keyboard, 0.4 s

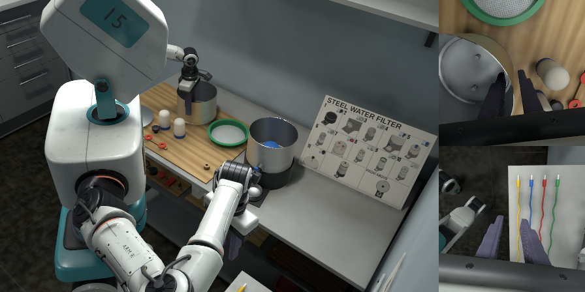R 62 845 567, 0 100 0, 68 0 -73, 32. L -77 1026 1387, 0 100 0, -31 0 -95, 24. Base. Camera 1119, 3 66 75, 100 -5 0

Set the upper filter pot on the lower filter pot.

L> f1 x24
